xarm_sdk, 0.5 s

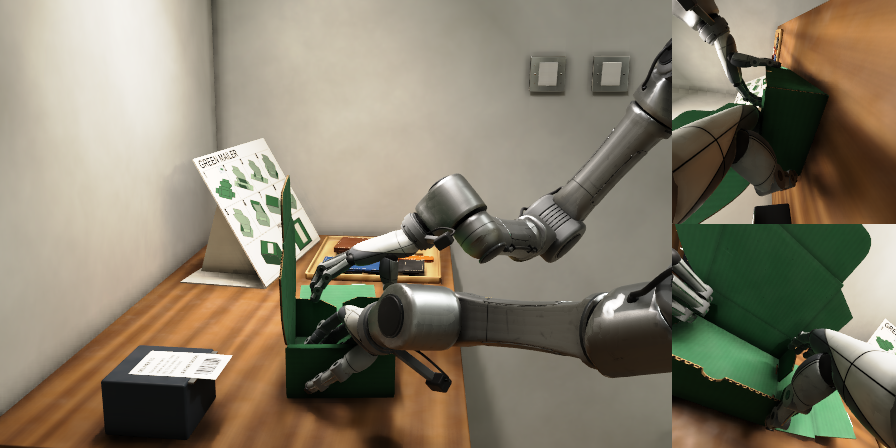R 644 -31 59, 20 0 -98, 98 -2 20, 104, tips 11 3 136, 25 128 125, 7 130 126, -11 129 121. L 685 180 35, 71 -10 -70, -2 99 -16, 32, tips 15 -26 134, 24 -75 135, 6 -75 136, -11 -75 131. Base. Camera 538 1118 463, 12 -97 -22, -99 -13 -1
right.set_servo_cartesian([643.7, -31.0, 59.1, 168.7, -0.1, 88.6])
right.set_gripper_position(850)
right.move_thumb(10.6, 2.5, 135.7)
right.move_index(24.7, 128.0, 124.6)
right.move_middle(6.7, 129.6, 125.9)
right.move_ring(-11.5, 128.8, 121.1)
left.set_servo_cartesian([684.7, 179.8, 35.4, -167.2, 44.4, -169.7])
left.set_gripper_position(265)
left.move_thumb(14.6, -26.3, 133.7)
left.move_index(24.4, -74.7, 135.2)
left.move_middle(6.2, -75.1, 135.5)
left.move_ring(-10.9, -75.4, 130.9)
base.move(0.0, 0.0, 0.0)

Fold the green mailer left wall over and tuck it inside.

right.set_servo_cartesian([644.1, -31.6, 54.9, 169.9, -0.1, 88.5])
right.set_gripper_position(784)
right.move_thumb(11.4, 8.0, 136.4)
right.move_index(24.6, 128.0, 124.6)
right.move_middle(6.6, 121.7, 128.4)
right.move_ring(-11.4, 128.5, 121.0)
left.set_servo_cartesian([675.1, 176.9, 77.0, -174.3, 21.9, -170.0])
left.set_gripper_position(305)
left.move_thumb(14.6, -24.3, 133.7)
left.move_index(24.4, -77.7, 135.2)
left.move_middle(6.2, -78.1, 134.5)
left.move_ring(-10.9, -78.4, 130.9)
